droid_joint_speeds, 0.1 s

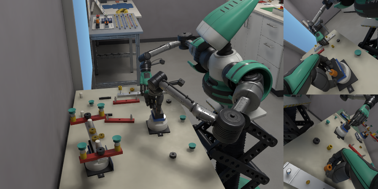R joints 107 99 -104 126 117 -64 -63, 351 -288 21, 0 0 -100, 17 99 0, 10, tips 14 31 124, 22 60 126, 4 54 125, -12 51 122, -28 53 110. L joints 87 48 -67 113 110 -74 -37, 412 45 117, -1 -3 -100, 17 99 -3, 35, tips 15 -22 124, 21 -72 125, 4 -71 125, -12 -72 122, -28 -74 109. Torso joints 197. Base. Camera 788 1196 786, -23 -87 -44, -96 27 -3

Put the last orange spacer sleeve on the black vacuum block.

[0.01, 0.01, 0.02, 0.03, 0.00, -0.01, 0.03, 1.00, 0.007, 0.027, -0.006, -0.004, -0.017, -0.003, 0.000, 0.000, 0.000, 0.000, 0.000, 0.000, 0.000, 0.000, 0.000, 0.01, 0.00, 0.01, -0.01, 0.01, -0.01, 0.01, 0.63, 0.000, 0.000, 0.000, 0.000, -0.010, 0.000, 0.000, -0.014, 0.000, 0.000, -0.014, 0.000, 0.005, -0.014, 0.000, 0.000, 0.000, 0.000, 0.00]
